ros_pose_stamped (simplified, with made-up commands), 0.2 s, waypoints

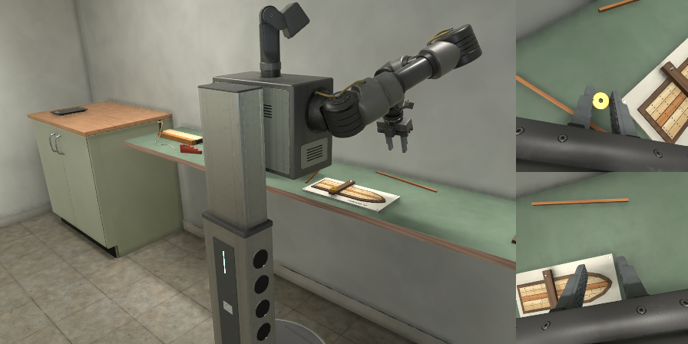R 493 -190 204, 38 2 -92, 7 -100 0, 42. L 513 172 93, 44 -48 -76, -74 -67 0, 23. Base. Camera -844 -925 651, 63 70 -34, 74 -68 -4
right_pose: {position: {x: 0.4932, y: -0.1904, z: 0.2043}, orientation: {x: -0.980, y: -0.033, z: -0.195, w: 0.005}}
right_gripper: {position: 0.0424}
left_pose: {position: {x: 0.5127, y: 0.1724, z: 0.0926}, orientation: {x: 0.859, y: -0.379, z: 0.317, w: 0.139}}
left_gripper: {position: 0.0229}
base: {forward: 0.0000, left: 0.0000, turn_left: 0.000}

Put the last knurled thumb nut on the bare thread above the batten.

right_pose: {position: {x: 0.4930, y: -0.1904, z: 0.2045}, orientation: {x: -0.980, y: -0.033, z: -0.195, w: 0.005}}
left_pose: {position: {x: 0.4998, y: 0.1040, z: 0.0924}, orientation: {x: 0.806, y: -0.480, z: 0.297, w: 0.177}}
left_gripper: {position: 0.0179}
